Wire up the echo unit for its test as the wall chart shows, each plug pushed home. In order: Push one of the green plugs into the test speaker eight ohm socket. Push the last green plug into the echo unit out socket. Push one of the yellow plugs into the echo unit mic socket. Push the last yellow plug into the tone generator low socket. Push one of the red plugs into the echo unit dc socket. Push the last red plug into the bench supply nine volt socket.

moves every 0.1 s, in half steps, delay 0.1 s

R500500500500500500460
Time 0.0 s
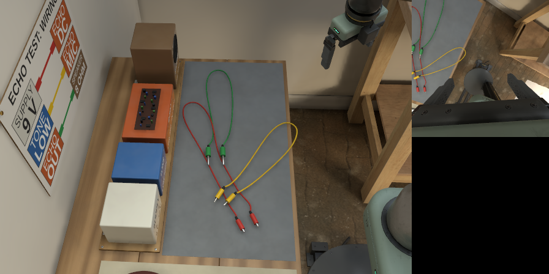C553 R575674440504599515587489548110e644607376

R490508501500504500460
R474520502501512501460
R467524503504520502462
R473522503506530503500
R477518505506536503500
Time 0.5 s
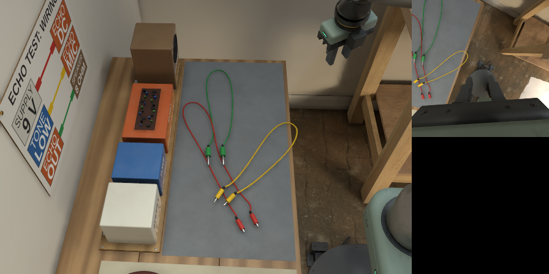C553 R569678441505598517593489534032e635605374

R477518505506538503500
R479518503507538502500
R479516503507538502500
R479516503507538502500
R477518505507538502500
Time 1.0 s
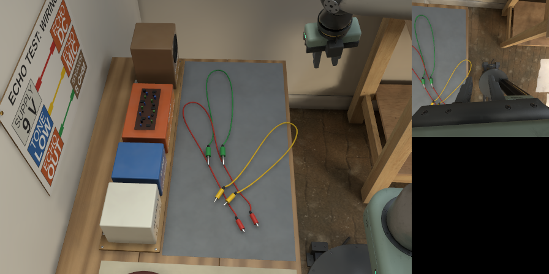C553 R563683442510597520599490498032e622603371

R479518503506538500500
R479516503506536500500
R479516503506536500500
R480518502507538499500
R479518503507538499500
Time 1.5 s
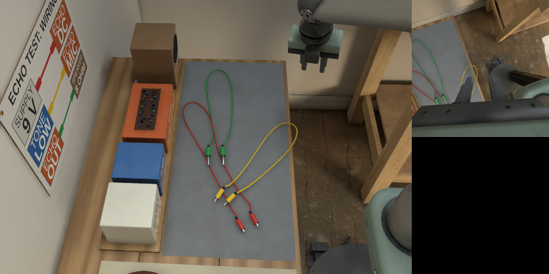C553 R558688443518596521592491462032e607603369

R479516503506538497500
R480518502506538497500
R480518502506538497500
R482516501506538497500
R479518501504536496500
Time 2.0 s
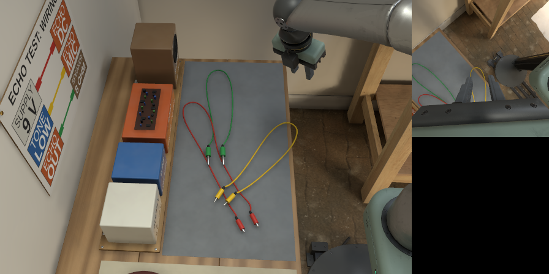C553 R552693443527594518572492431032e590607367

R479518501504536496500e431524493
R480518502504538496500
R479518501504538496500
R479516501504538496500
R479516498503538494500
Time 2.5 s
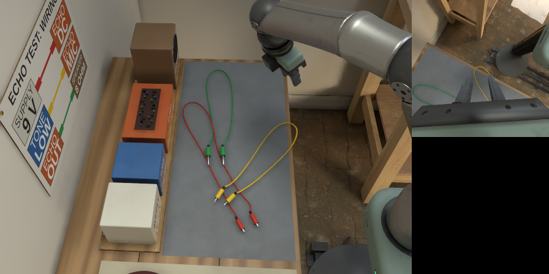C553 R546697443537593510543493410032e573614367

R480518499503538494500
R479518501503536494500
R479518498503536494500
R479518498502538493500
R479518498502538493500
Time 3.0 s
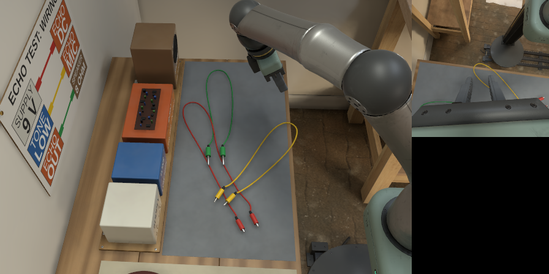C553 R540702443544590498508494401032e559623370

R477518499500538494500e455540517
R478518496500538494500
R478518496500538494500
R478518496500538494500
R476518498499538493500
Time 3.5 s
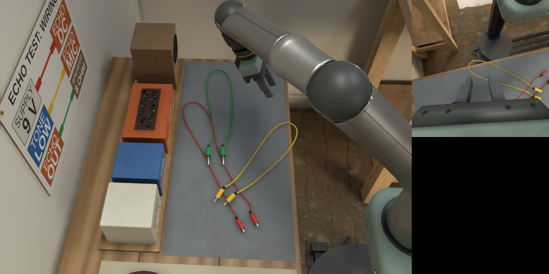C553 R534707442545587482472495404032e548634375

R475518496497536494500
R476518495497536494500
R478516496497538494500
R476518495497538494500
R476518495496538496500e483532523
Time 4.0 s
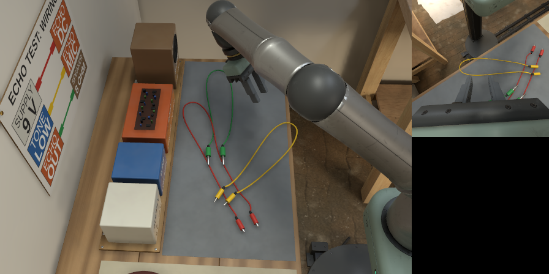C553 R527712441541584465440496420032e543642383

R473518495496538496500
R473518495496538496500
R475518493496538496500e499516528
R475518496496538496500e510504534
R473518495496538496500e517496536
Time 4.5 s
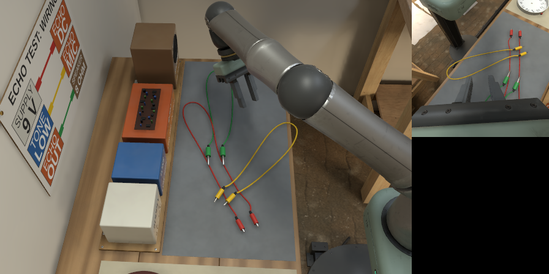C553 R520717440529581449415497447032e541648391

R473518495494538497500e516496532
R472518493494538497500e516496529
R473518495494538497500e513498523
R482512495497528500500e505500512
R490506498499512501500
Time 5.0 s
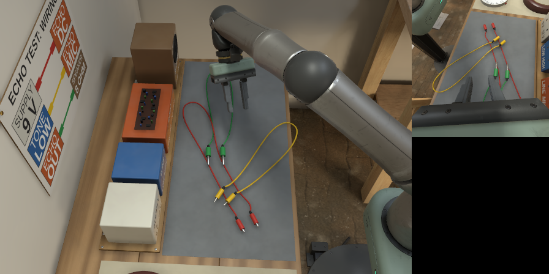C553 R513722438512577438402498478032e545648398

hold
R500500500500500500500
hold
R493504498499510499500
R482512495496526498500
R475518493494536500500
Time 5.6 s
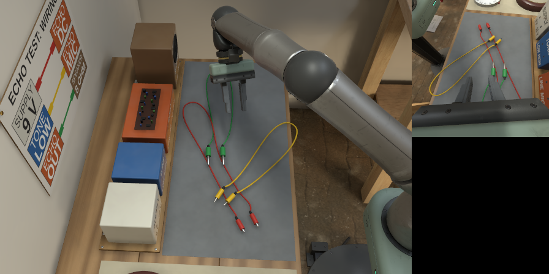C553 R512722438508577437401498485032e545648398

R472518493494538500500
R472518493493538498500
R473520492493538498500
R475518490493538501500
R474518489494538503500
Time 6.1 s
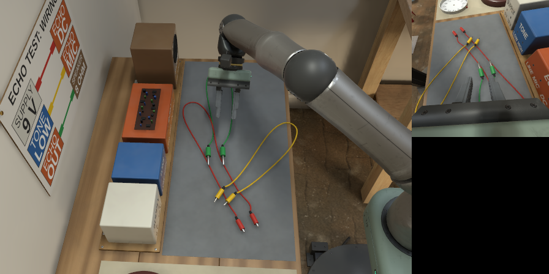C553 R504728435485573433402500521032e545648399

R475518490496538501500e498494486
R476516489496536501500e498492483
R481514488494532503500e501490486
R485512489496528501500
R489508494497518500500
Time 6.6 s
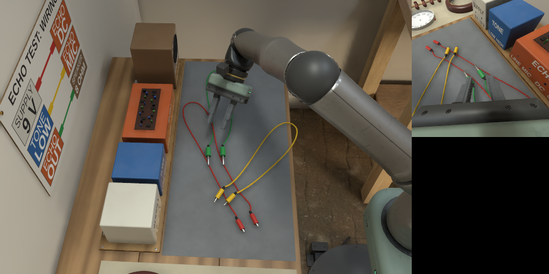C553 R498732433462569438414500552032e545645395

hold
hold
hold
R500502500501498501492
R497510500501490501500
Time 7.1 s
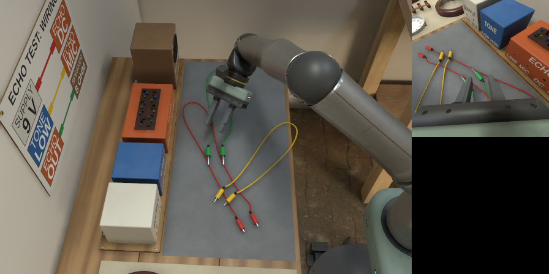C553 R497733432459568440417500556024e545645394

R493518498500482500500
R490524495500476500500
R493528493500470500500
R493528490500468500500
R492528486500468500500
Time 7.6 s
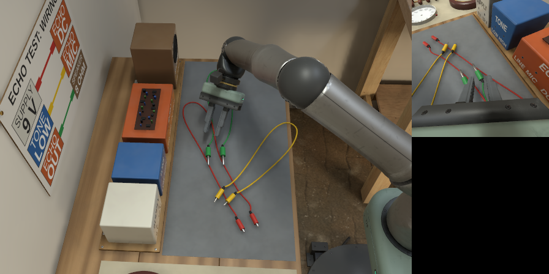C553 R495739430475568432406500535024e541654399

R494526479500470500500
R495526477499474501500
R495528474500484500500
R495528474e485514484
R504518480500500500500
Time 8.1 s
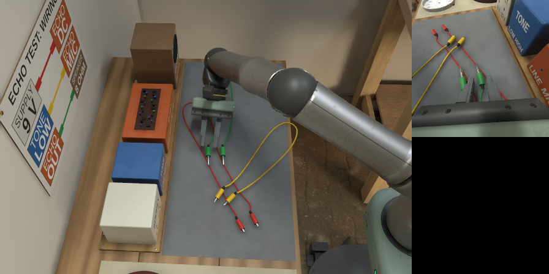C553 R494747424488568428401500516024e537661397

R510508493
R510500499
hold
hold
hold
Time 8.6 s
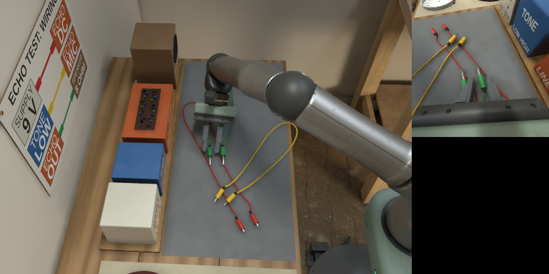C553 R495748423488568428401500517024e537660397

R500506500
R500510500500500500476
R500508500
hold
hold
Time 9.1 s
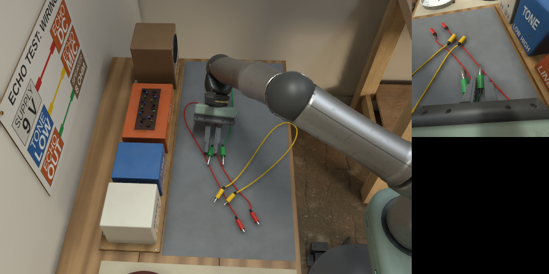C553 R495748423488568428401500517014e537661397

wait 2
R500500503500502500500
R499482514500508500500
R499462528501516501500
R498458545501526501500
R496466558500534500500
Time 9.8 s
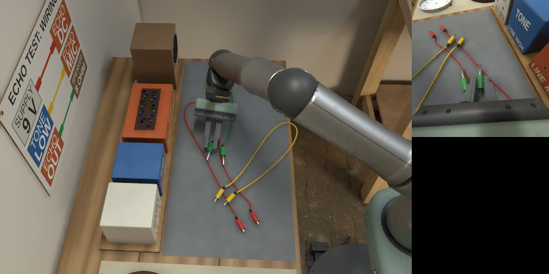C553 R495743427481568429403499525014e540657399

R496474566499536499500
R496480569500538500500e515496525
R496486572500538500500e513500523
R496490572500538500500e515500525
R496492575501538501500e515500525
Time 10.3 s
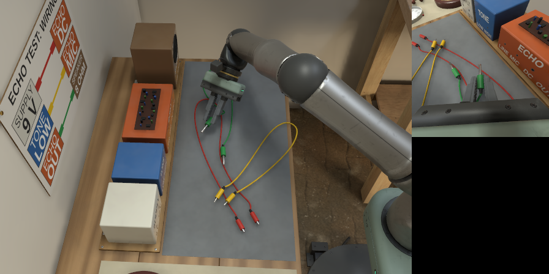C553 R494737446459568440418500557014e544655406

R496494575501538501500
R496496575500538500500
R496498575500538500500
R496498575500538500500
R496500575500538500500e506508516
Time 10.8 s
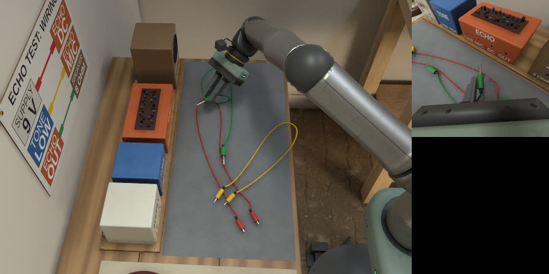C553 R493736466440568458443500582014e548656413

R496502575501538501500e504510513
R494504576501538501500e505510514
R494504576500538500500e505512514
R493504578501538499500e504514513
R490508575501538499500e501516513
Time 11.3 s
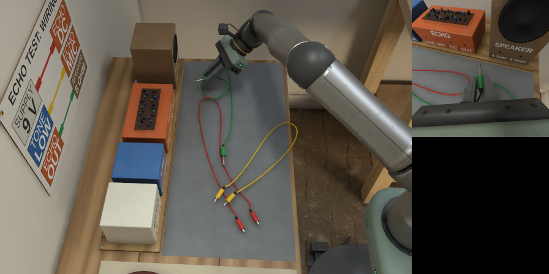C553 R491737487429568482476500597014e549660417

R487510572501538501500e500518511
R484512556501532501500e495518507
R481512539500524500500e493518501
R486506521500514500500
hold
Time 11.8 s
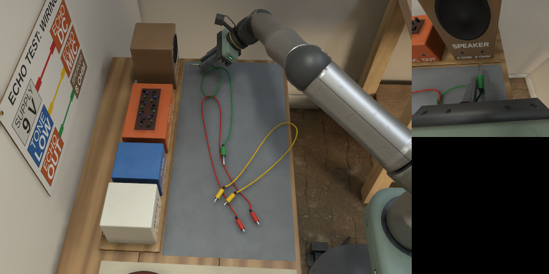C553 R487739503427568503504500600014e549665419

hold
hold
R479498498500496500500
R460498498500494500500
R463500501
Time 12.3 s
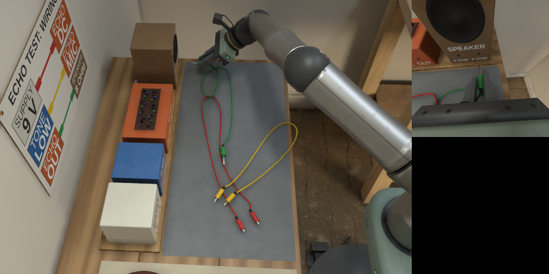C553 R484739503427568502503500600014e548667420

R477498502501500501500
R483498502
R482500501
R479500501
R475500499
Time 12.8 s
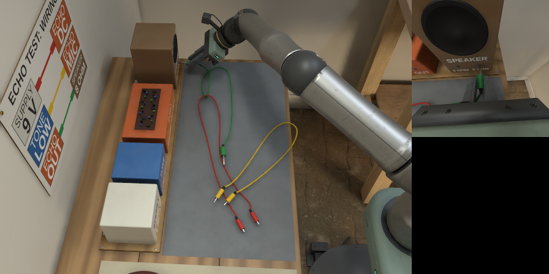C553 R478739503427568503503499600014e547670421

R473500500
R469500499
R467500500
R460500498
R463500498
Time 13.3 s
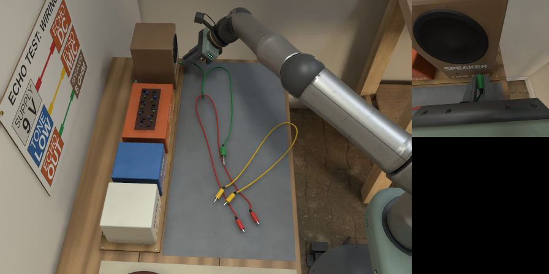C553 R473739504428569502503500600014e547673422

R482500498
R494500497
R504500496
R506500497
hold
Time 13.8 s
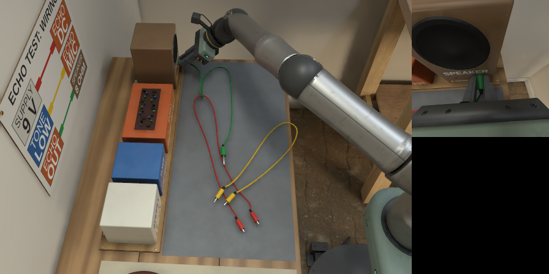C553 R472739504427568503503499600014e547672421

hold
R506500497499498499515
hold
hold
hold
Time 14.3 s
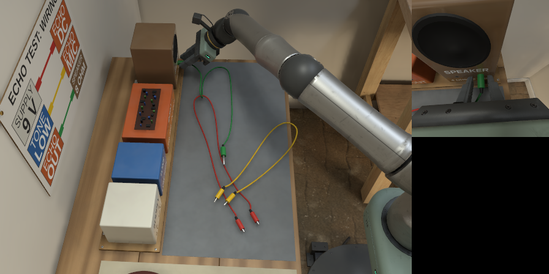C553 R472739503427568502503499600029e547672422

R510492496500494500500e501496499
R527478488500488500500e504482496
R539468478500480500500
R543472464500470500500
R540480455500462500500
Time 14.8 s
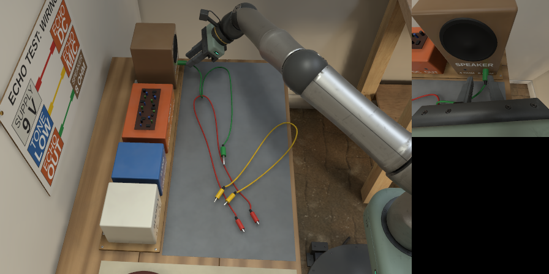C553 R480734498427568492488499599029e549667421

R536486448499460499500
R535492443499462499500
R531496439499462499500
R528498436500460500500e495492488
R525502436500460500500
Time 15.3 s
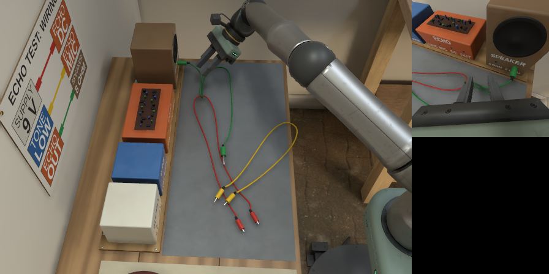C553 R489731483435568466453499588029e550662420

R524506434499460499500
R524506437500462497500
R521508437501462499500
R520508436500462500500
R521510437499462499500
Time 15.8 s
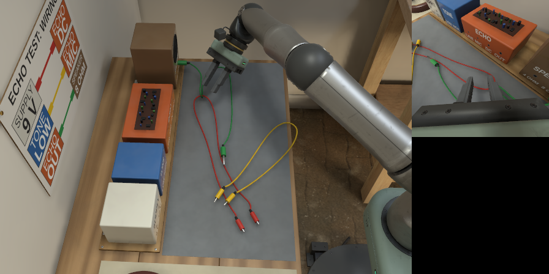C553 R495733465452569446425499566029e548660416

R518512437499460499500e481508479
R518514437501460499500
R520516439501462499500
R518512440500462500500
R517516441499462499500
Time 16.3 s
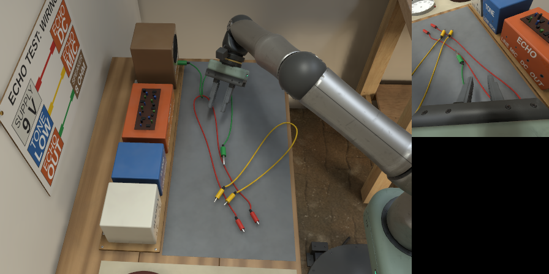C553 R500737448475569433406499534029e544661410

R515518440499462499500e491494478
R515518443500462500500e494490479
R513516450501466499500
R509518459501472499500
R505514473500480500500
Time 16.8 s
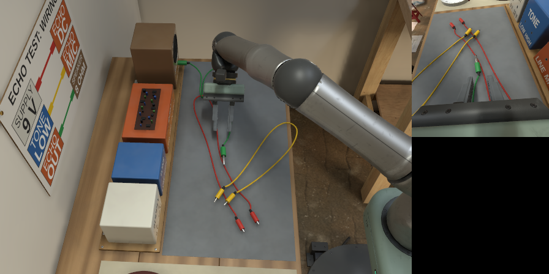C553 R504741434498570428400500503029e540660403

hold
hold
hold
R499508479500500500493
R500516456
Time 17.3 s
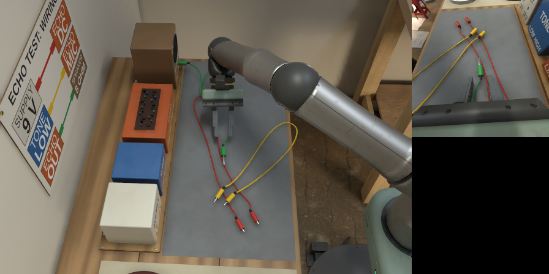C553 R504743431501570428400500499025e540659402

R499522455501498499500
R501524472
R508516485
R514506495
R517500501
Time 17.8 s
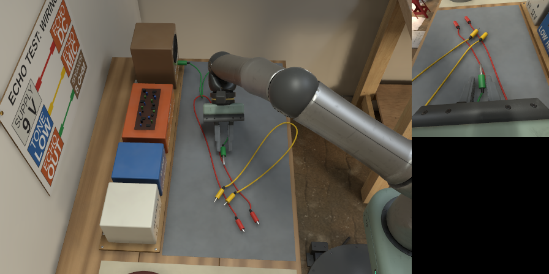C553 R506747423502570429400500498022e538658397

R517500501
R511500500
hold
hold
hold
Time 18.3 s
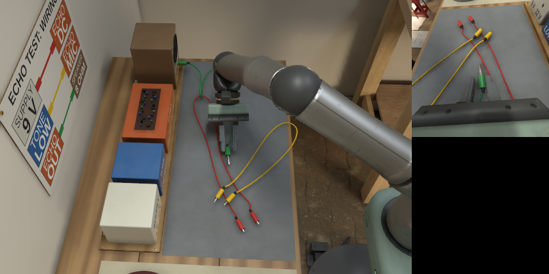C553 R508747424502570429400500498022e539657397

hold
R500506500
R500510500500500500478
hold
R500502500
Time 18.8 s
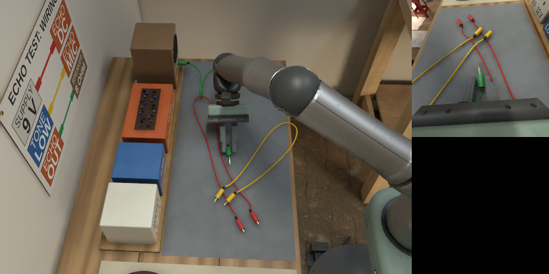C553 R508749424502570429400500498014e539657397

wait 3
R499500499500502500500
R497486503500510500500
R494470505500518500500e509480495
R492464512500528500500e513474496
R488468519500536500500e516472499
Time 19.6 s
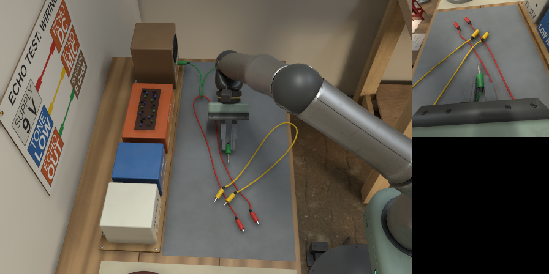C553 R507745424495570429400500507014e541653396

R488474525499538501500
R485478528499538501500
R483482532500540500500
R483484535500540500500
R482488536500538500500
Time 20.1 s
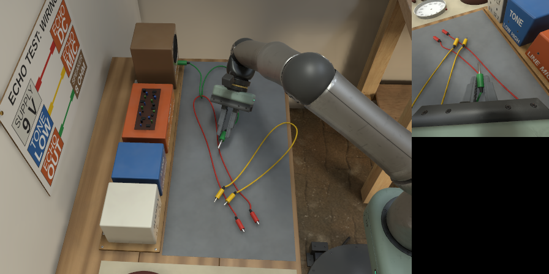C553 R503738432469570435410500543014e545648398

R483490538500538500500
R483494538500538500500
R481496539501538501500e502494496
R481498539503538500500
R481498539501538499500
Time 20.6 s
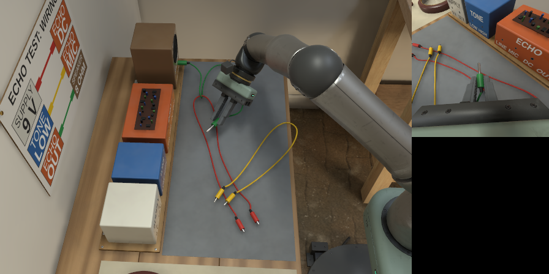C553 R498736442448570451431500572014e546645398

R483498540500540500500
R483502540500540500500
R481502539500538500500
R480504537500538500500
R480506537500538500500
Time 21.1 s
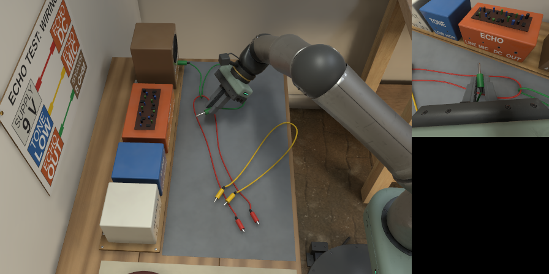C553 R493736453434570472462500592014e547643397

R479506536500538500500e491502484
R477508534501538501500e488504478
R477510532503538500500
R479510525501532499500
R481508515500524500500
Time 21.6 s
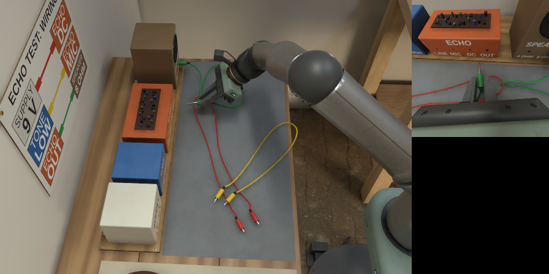C553 R487739463428570497496500600014e545644392

R488506505500514500500
hold
hold
hold
R483498502500502503500
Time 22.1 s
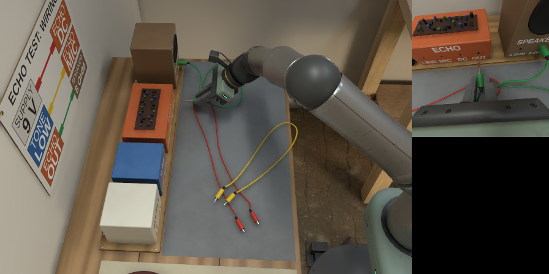C553 R485740464429570504505500600014e544644391

R465498503500504503500
R466500501
R479500501
R484498501
R482500501
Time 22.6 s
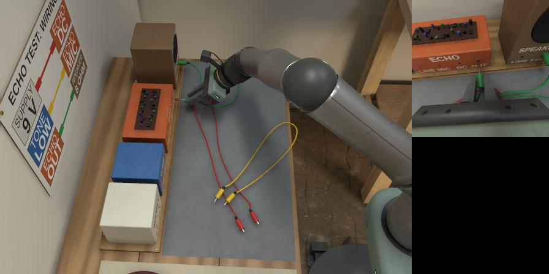C553 R479739464428569505507500600014e543646391

R479500501
R474500502500502500500
R474500502
R470500503e487516495
R469500502
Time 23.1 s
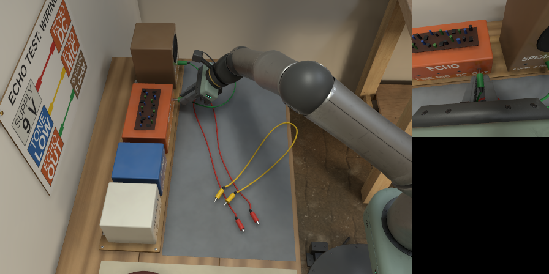C553 R473739465428570505507500600014e541649391

R463500501
R472500502
R482500501
R493500501
R503500500
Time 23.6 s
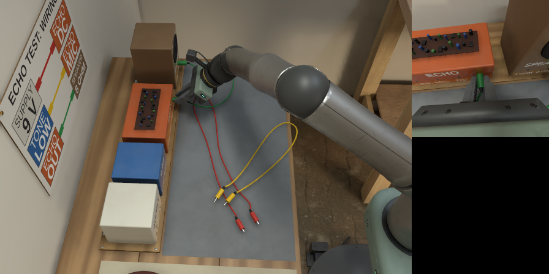C553 R471739465429570505507500600014e540650390

R504500502
hold
hold
R503500500500500500514
hold
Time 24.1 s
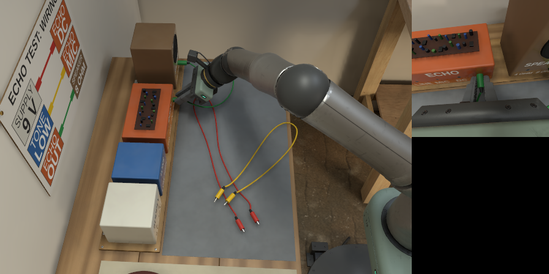C553 R471739465428569505507500600025e540650391

R503500500
hold
R513490496500496500500
R532474490500492500500
R549462479500484500500
